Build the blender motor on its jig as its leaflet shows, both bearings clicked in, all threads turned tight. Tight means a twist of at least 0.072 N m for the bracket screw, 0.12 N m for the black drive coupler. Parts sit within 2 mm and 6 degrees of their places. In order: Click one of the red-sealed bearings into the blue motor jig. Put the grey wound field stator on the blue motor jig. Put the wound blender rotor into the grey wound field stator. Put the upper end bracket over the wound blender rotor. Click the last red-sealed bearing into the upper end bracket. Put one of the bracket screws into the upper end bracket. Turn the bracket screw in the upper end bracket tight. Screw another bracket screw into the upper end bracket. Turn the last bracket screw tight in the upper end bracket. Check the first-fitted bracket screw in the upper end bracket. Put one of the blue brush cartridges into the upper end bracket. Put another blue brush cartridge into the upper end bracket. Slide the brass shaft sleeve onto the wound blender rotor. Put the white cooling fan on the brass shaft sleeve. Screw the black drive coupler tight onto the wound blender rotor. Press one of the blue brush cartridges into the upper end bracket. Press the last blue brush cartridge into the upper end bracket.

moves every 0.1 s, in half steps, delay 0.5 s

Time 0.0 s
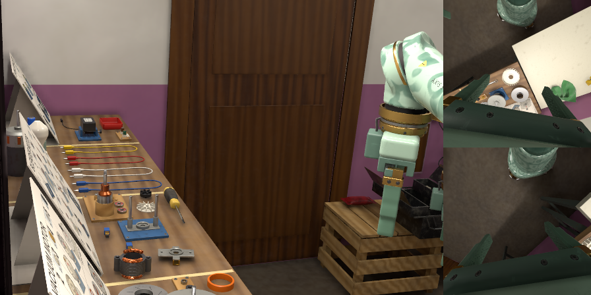C517 R622633521501600500469500405110e678577567 L569587453500600500468500405110e589545384

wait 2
B501498501
B503495502
L501500502 B505492504
R501500502 B506490505
B507488506
L502498499 B508485507
B510483508
B511480509
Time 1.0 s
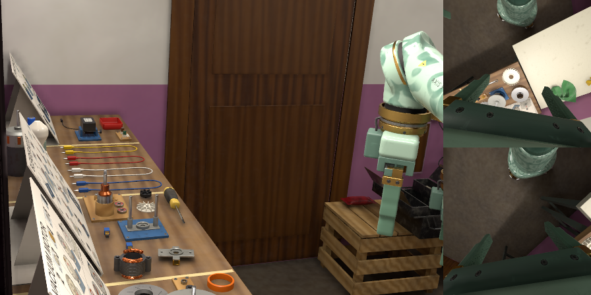C517 R622633523501600500470500405110e676577569 L569587454500600500469500405110e589545385

B513478510
B514476511
B515474512
B517472513
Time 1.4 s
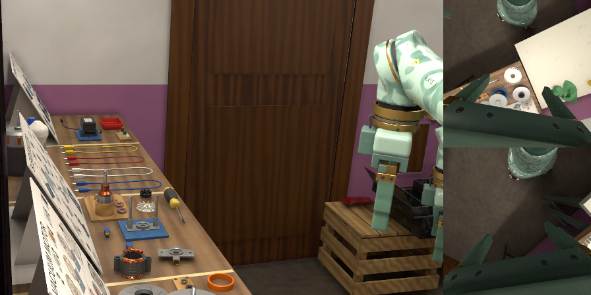C517 R619633528501600500471500404110e673577576 L567587458500600500471500404110e589545390

B518470515
B519467516
B520465516
B521464517
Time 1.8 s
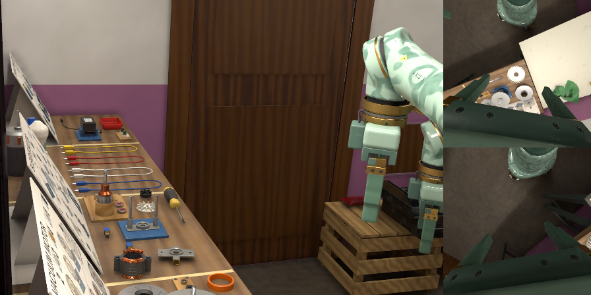C517 R614633537501600500474500403110e666577586 L565587465500600500474500403110e588545397

B522462518
B523461518
B525459519
B526457520
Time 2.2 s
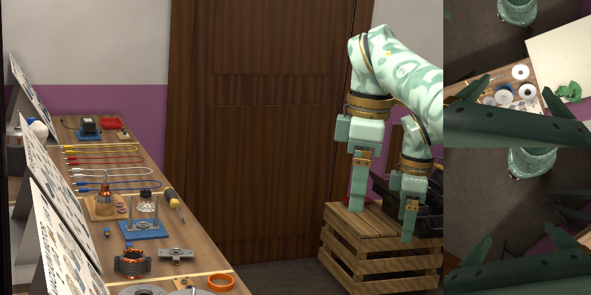C517 R607633548501600500479500402110e657577600 L561587475500600500478500402110e587545408

B526456521
B526455521
B527454521
B528453522
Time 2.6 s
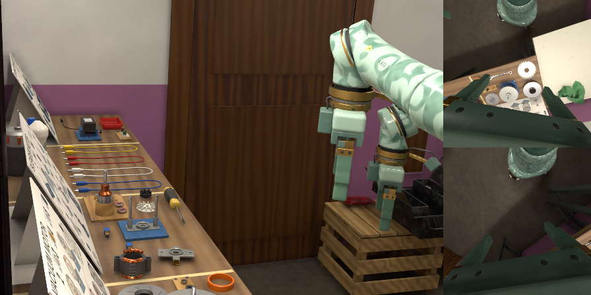C517 R597633562501600500484500401110e645577616 L555587486500600500484500401110e585545421

B529452523
B529451523
B529451523
B530450524
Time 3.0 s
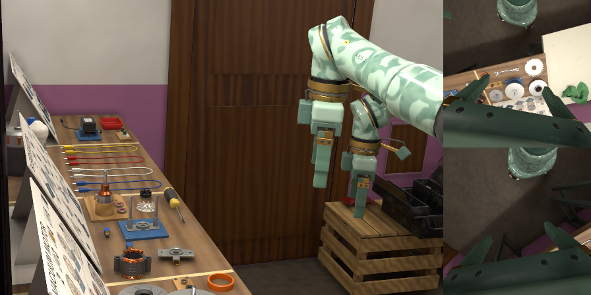C517 R586633577501600500490500400110e630577634 L548587499500600500490500401110e582545435

B530450524
B530450524
B530450524
B531449524
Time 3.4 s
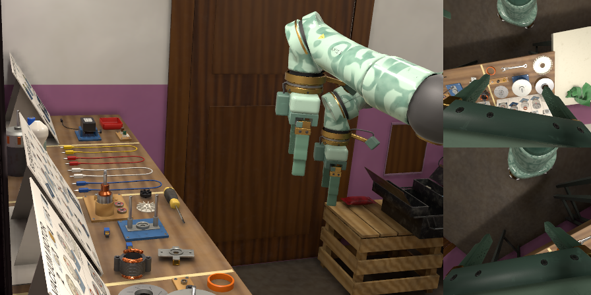C517 R572633592501600500497500400110e612577652 L540587512500600500496500400110e578545451

B531449523
B530449524
B529450524
B530451523
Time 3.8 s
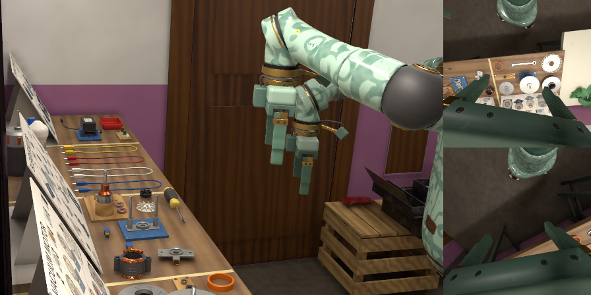C517 R557633607501600500504500400110e592577670 L530587524500600500503500400110e573545466

B530451523
B529452523
B528453522
B527454522
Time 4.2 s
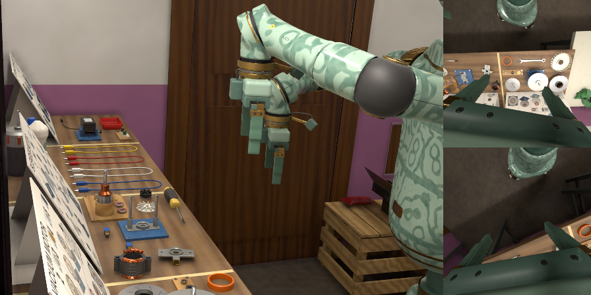C517 R540633621501600500511500401110e572577686 L520587537500600500510500401110e566545482

B527454522
B526455521
B526456520
B525458520
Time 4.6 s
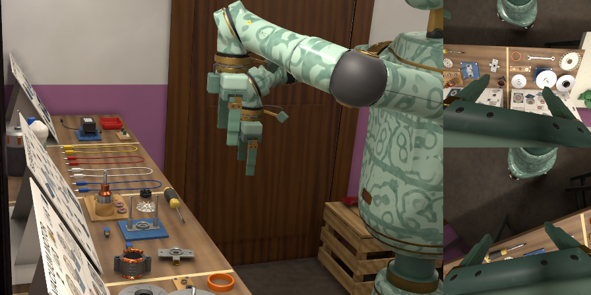C517 R524633633501600500517500402110e551577700 L509587548500600500517500401110e559545496

B524460519
B523461518
B522463517
B521465517
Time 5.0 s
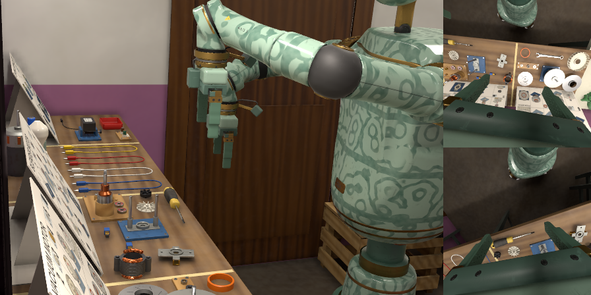C517 R508633644501600500523500403110e531577712 L498587558500600500523500403110e551545509

B520467516
B518468515
B517470514
B516472513
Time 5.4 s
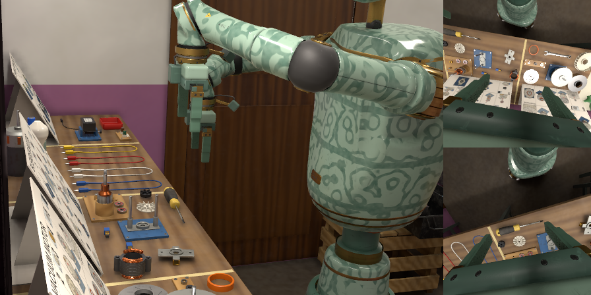C517 R493633652501600500529500404110e512577721 L488587565500600500528500404110e544545520

B515475512
B514477511
B512479509
B511481508
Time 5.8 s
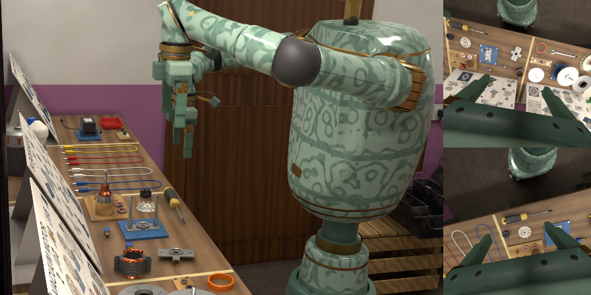C517 R481633658501600500533500406110e497577728 L480587571500600500532500405110e538545528

B509484508
B508486507
B507488505
B505491504
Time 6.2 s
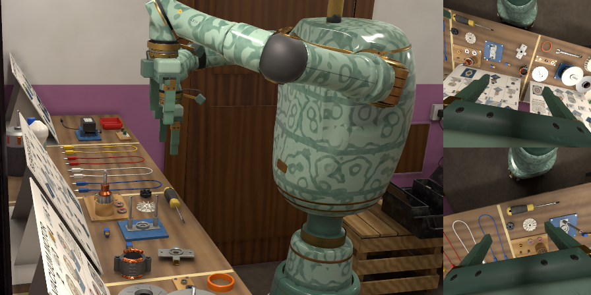C517 R472633662501600500536500407110e486577733 L474587575500600500535500406110e533545534

B503494503
B502496502
hold
hold
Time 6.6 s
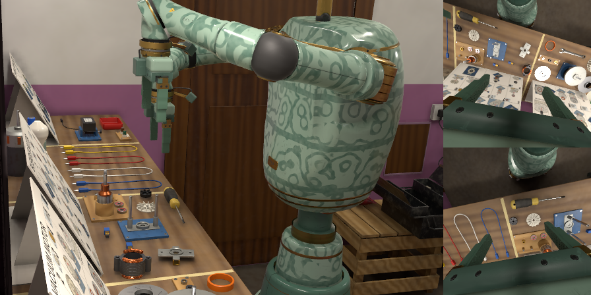C517 R467633664501600500538500407110e479577735 L470587578500600500537500407110e530545538

hold
hold
L502500500
R500498500e498502500 L500506500e502494500
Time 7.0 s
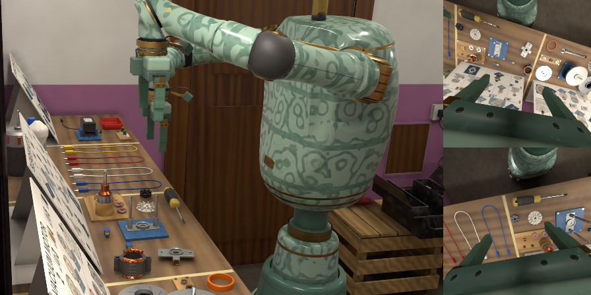C517 R465633665501600500538500408110e477577736 L469587579500600500538500407110e529544539

Re496506501 L500514500e502496498
R502496500e494508501 L500520500e500502498
Re491510502 L500526500e500510498
Re491512502 L500530500e499516496
Re489516502 L502536500e499522496
Re487516501 L500538500e497526493
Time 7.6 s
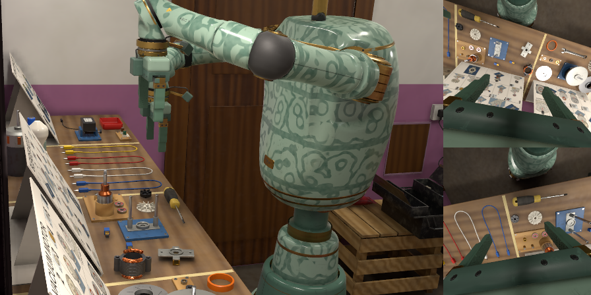C517 R465633665501600500538500408110e476577736 L469588578500600500538500407110e529544539

Re488518499 L500540500e497530493
Re488516499 L500540498e497530493
Re488516499 L502540500e495530493
Re488518499 L502542500e495532493
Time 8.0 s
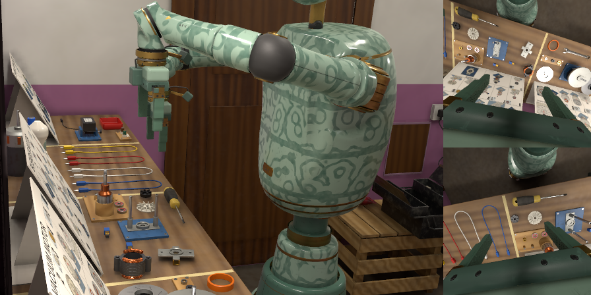C517 R465633665500600500538500408110e475580737 L468594579500600500538500407110e529547538

R502500500e488516499 L502538500e495530493
Re488516499 L502536500e495528493
Re490514498 L502530500e495524495
R500500500e492510498 L502524500e497518495
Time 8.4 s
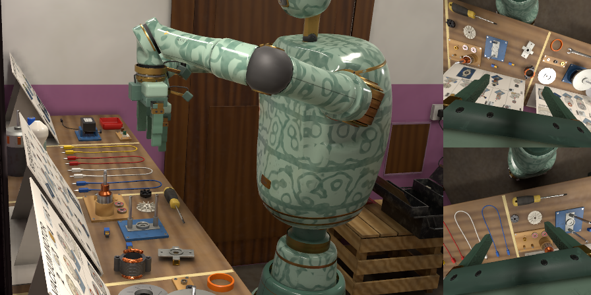C517 R465633665500600500538500408110e472584737 L468603578500600500538500407110e528554536

Re494508499 L502520502e498512498
R502502500e494508499 L502514500e498508498
L502506500
hold
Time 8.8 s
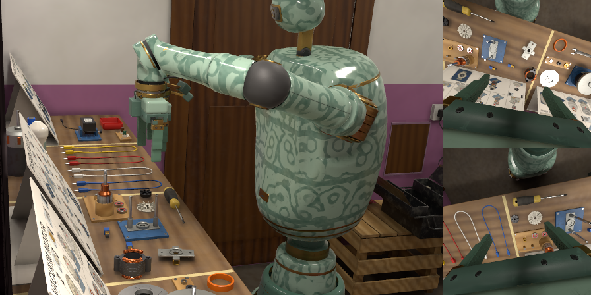C517 R465633665501600500538500408110e470587737 L468612578500600500538500407110e527560535

hold
hold
hold
E501502
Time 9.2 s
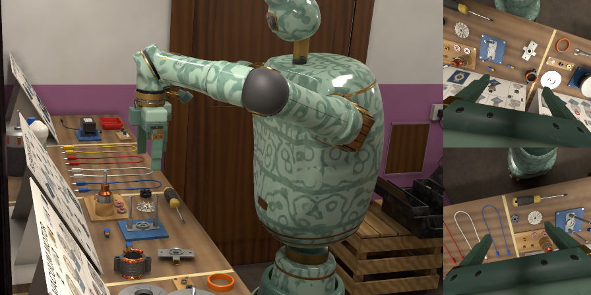C517 R465633665501600500538500408110e469588736 L469615578500600500538500407110e527562534

E508519
E519546
E530573
E534582
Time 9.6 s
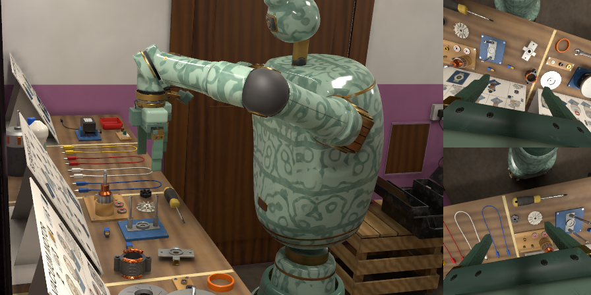C517 R465633665501600500538500408110e469588736 L469615579500600500538500407110e527561534

E528568
hold
hold
hold
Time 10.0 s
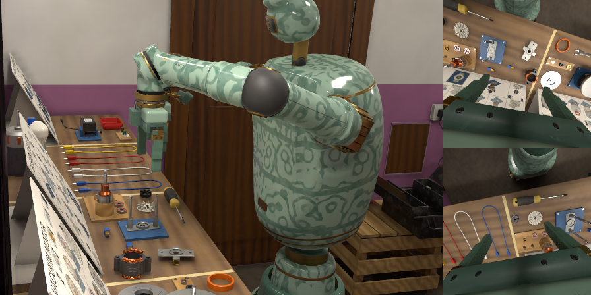C517 R465633665501600500538500408110e469588736 L469615579500600500538500407110e527561535

hold
hold
hold
hold
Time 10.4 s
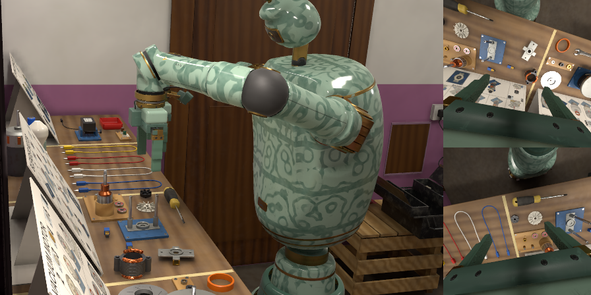C517 R465633665501600500538500408110e469588736 L469615579500600500538500407110e527561535

R487516484500486500487 L518512481500500500486
R470536467500468500465 L537528460500500500462
R455554449500454500500 L552546436
R445564436499444502478 L563554424500500500473
R440570432499438502500 L569554421
R440572432499438502486 L567552425500500500490
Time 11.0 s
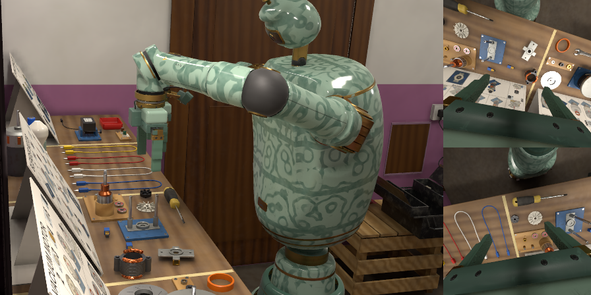C517 R465633665501600500539500408109e468589735 L469616578500600500538500407110e528562533

R447576441499444504500 L553542441
R456576451497454503500e508574445 L537530460
R474568473497474503500e513562466 L519514479499500497500
R489552489499490502500
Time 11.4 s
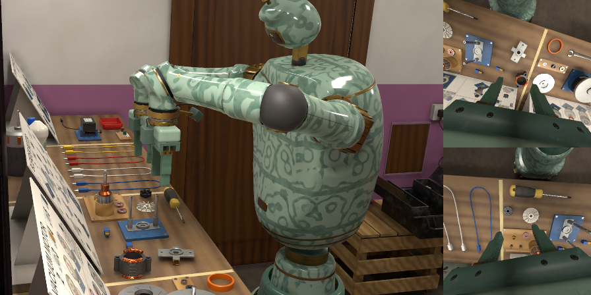C517 R455645654501600501568500427053e464601723 L480625565499600500538501407050e542569520

R498528499 L502498501
hold
hold
hold
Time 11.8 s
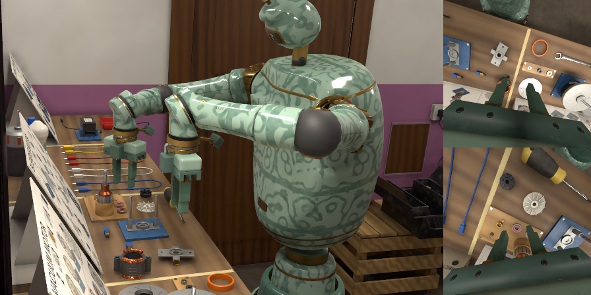C517 R444661643501600500590499456039e465615711 L490633553499600501538501407040e552575514

R499510497
R499520497497502501500
R499522497
R500514500
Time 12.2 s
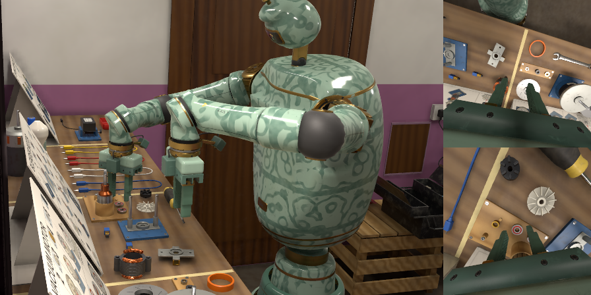C517 R444666642500600500591500458039e466617711 L490633553500600500538500407040e552575514

R500508500
R502502501500500500475
hold
hold
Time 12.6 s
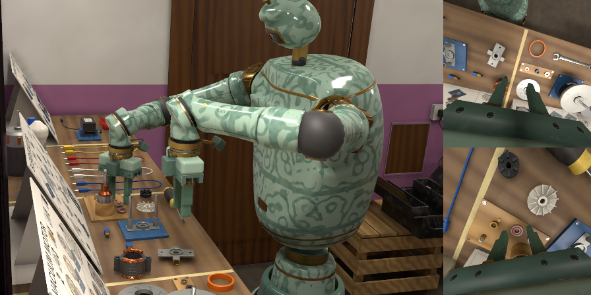C517 R443670642500600499590500457039e466619711 L490633553500600500538500407040e552575514

hold
R500494500
R500474500
R503452499
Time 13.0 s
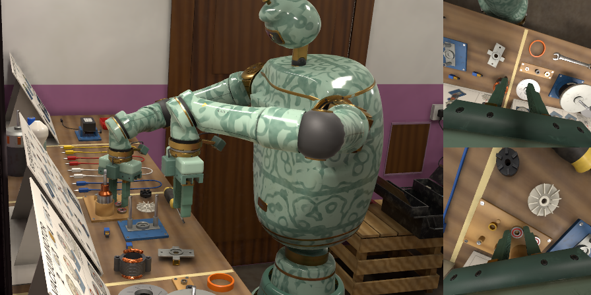C517 R444671642500600499590500457024e467620711 L490633553500600500538500407040e552575514

R508438490500508500500
R518438475500518500500
R535460447501536498500
R551488423501552498500e491482434
R558504411500560500500e496492421
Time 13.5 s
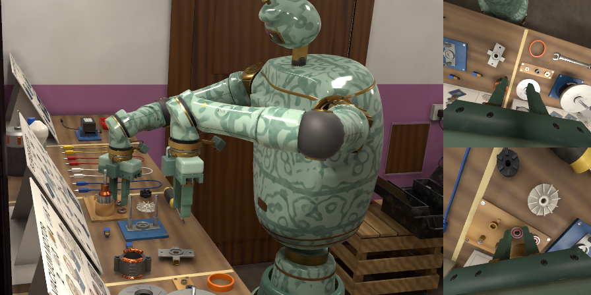C517 R443667642500600499590500457024e465617711 L490633553500600500538500407040e552575514

R560510411500562500500e501494419
R555518418498558499500e506498423
R550528425498552499500e511506431
R536530445497538501500e513514449
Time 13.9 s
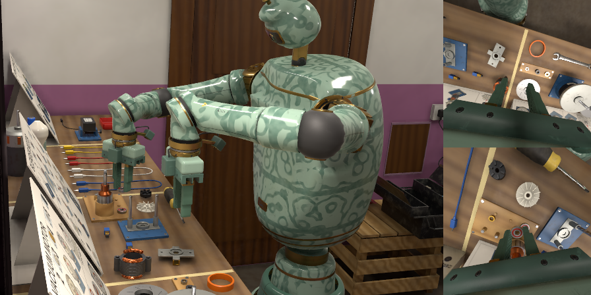C517 R448658634500600500581500441024e462610703 L490633553500600500538500407040e552575514

R524528464497526501500
R513518483498514499500
hold
hold
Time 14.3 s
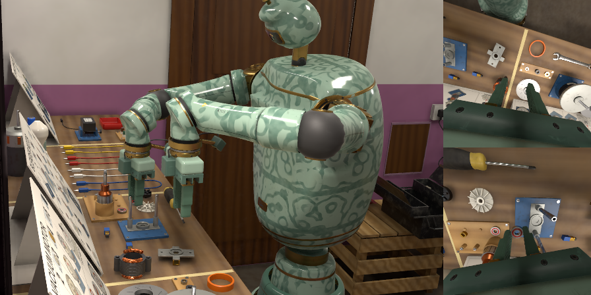C517 R460661616500600501549501413024e463609686 L490633553500600500538500407040e552575514

hold
hold
hold
R500500500
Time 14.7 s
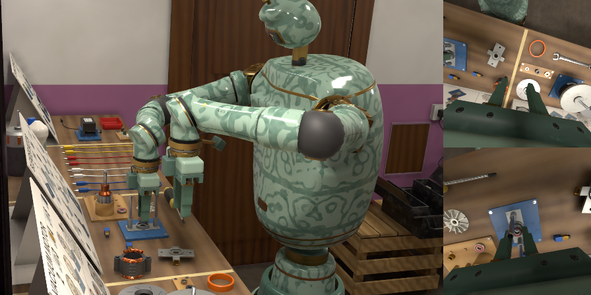C517 R464666609500600500534500406014e465611682 L490633553500600500538500407040e552575514

R499506502
R499510502
R499510502
R500510500
R500510500
R500510500
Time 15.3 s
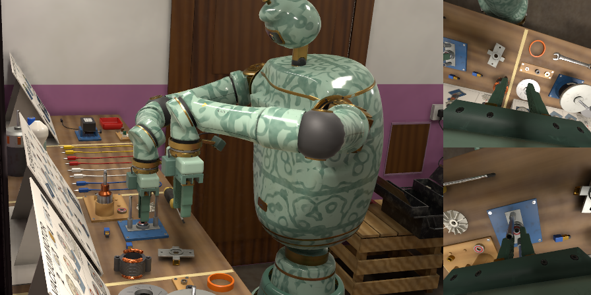C517 R464666609500600500534500406014e465612682 L490633553500600500538500407040e552575514

R499514502
R499520502
R499524502
R499528502
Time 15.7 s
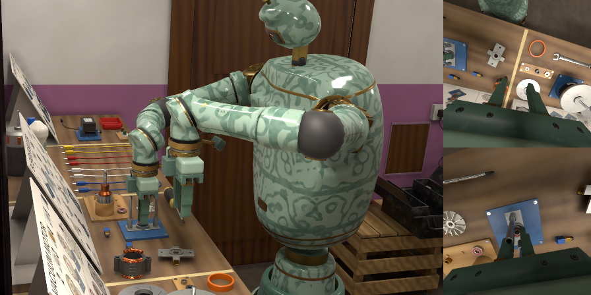C517 R464668609500600500534500406014e465613682 L490633553500600500538500407040e552575514

R499532502
R498502499
hold
hold
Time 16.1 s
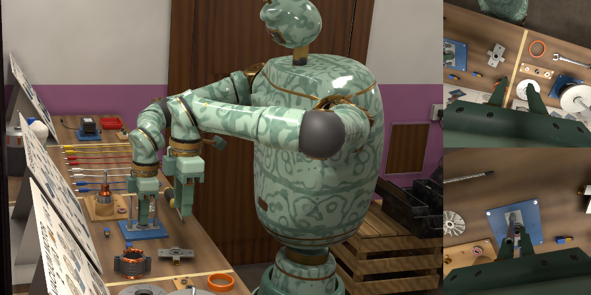C517 R464668609500600499534500406014e466613682 L490633553500600500538500407040e552575514

hold
hold
L500500500
L500500500500500500508
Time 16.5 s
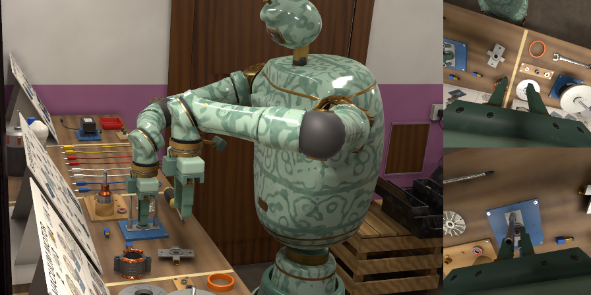C517 R463668609500600500534500406014e465613682 L490634553500600500538500407040e552575514

R503500503 L487514501500504500500
R503498503501500498506 L467532502500510500517
L445552505500518500500
L430566505500524500512
R499480508 L423574505500526500500
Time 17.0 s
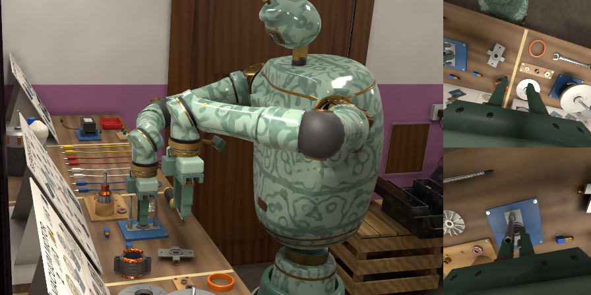C517 R464668609500600500534500406014e465613682 L490633553500600500538500407045e552575514

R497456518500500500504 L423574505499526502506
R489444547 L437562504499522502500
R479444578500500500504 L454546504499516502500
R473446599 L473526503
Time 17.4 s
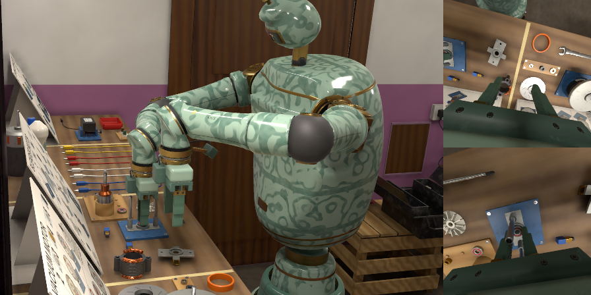C517 R464668610501600500534500406020e465613682 L482641554501600500529500404074e542580518

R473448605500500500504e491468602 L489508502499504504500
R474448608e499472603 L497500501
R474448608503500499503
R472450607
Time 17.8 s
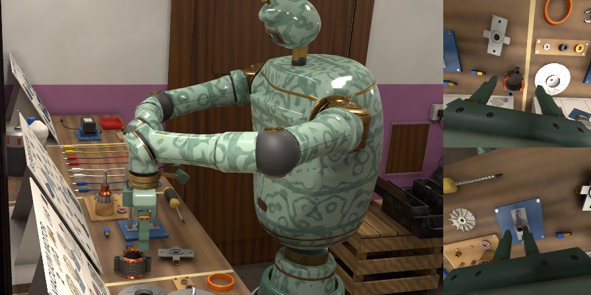C517 R461658619500600500534500406028e462606691 L466657555502600500512500401080e531589524

R470450606503500499504
R472450607 L502498501
R474450601
R479458584e528482566
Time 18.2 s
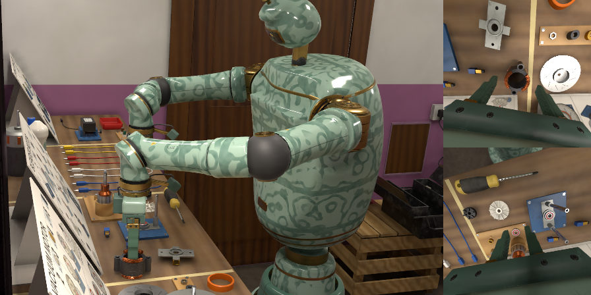C517 R456649638500600499534499406035e461600713 L465658555500600500510500400080e530590525

R485470563
R491484535
R496492516
hold
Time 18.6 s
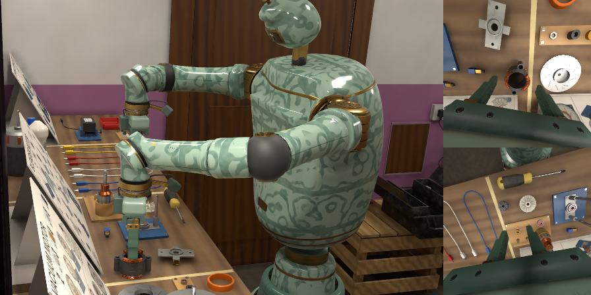C517 R450639660500600500534500406039e467592732 L465658555500600500510500400080e530590525

hold
hold
hold
L500514500
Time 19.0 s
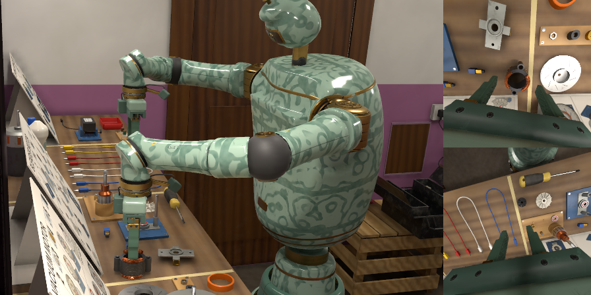C517 R448633671500600500534500406039e470591738 L465658555500600500510500400080e530590525

L500530500
L500540500
L500540500
L500534500
L500524500
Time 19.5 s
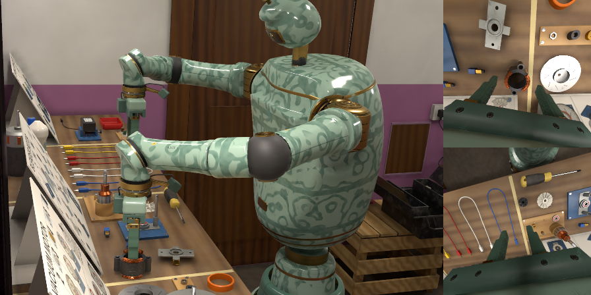C517 R448633671501600500534500406039e470591738 L465658555500600500510500400080e530591525

L500512500
L502504501500500500467
hold
hold
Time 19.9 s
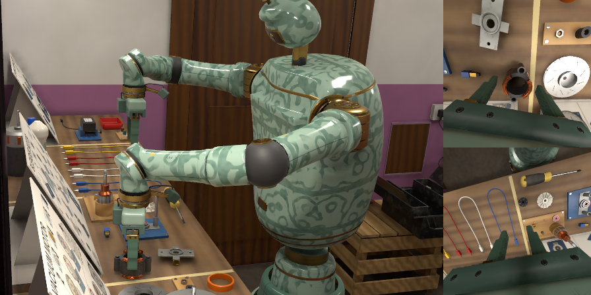C517 R447633671501600500534500406039e470591738 L465666555500600500510500400080e529595526

hold
L501494503
L501474515500498500500
L499450532500496500500
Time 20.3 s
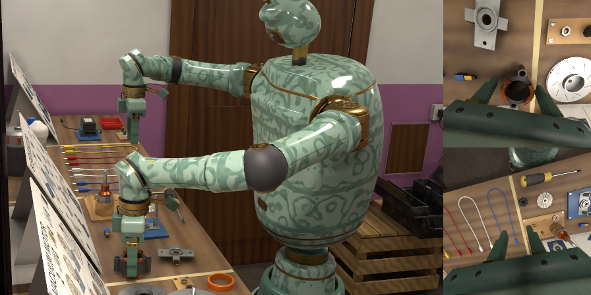C517 R447633671501600500534500406039e470591738 L465669555500600500510500400056e529596526

L497436565500492500500
L497434597500488500500
L496436612500486500500
L497436614502486501500
L497438614502486501500
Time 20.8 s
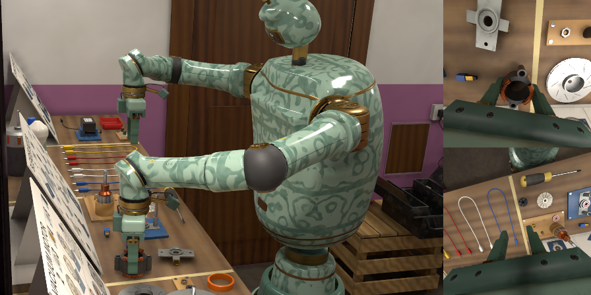C517 R447633671501600500534500406039e470591738 L464666557500600500511500401057e529594527

L497440614500484500500
L497452614500484500500
L497468610500486500500
L498492585502490501500
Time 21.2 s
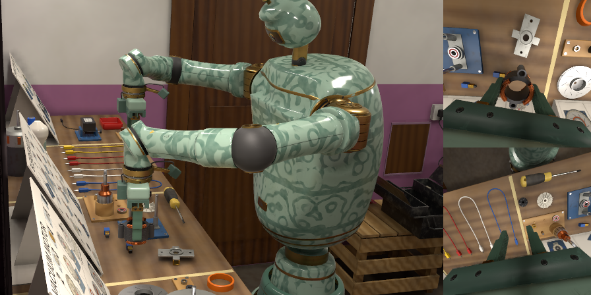C517 R447633671501600500534500406039e470591738 L464653576500600500519500402057e520585535

L499510553502494501500
L501512524
hold
hold
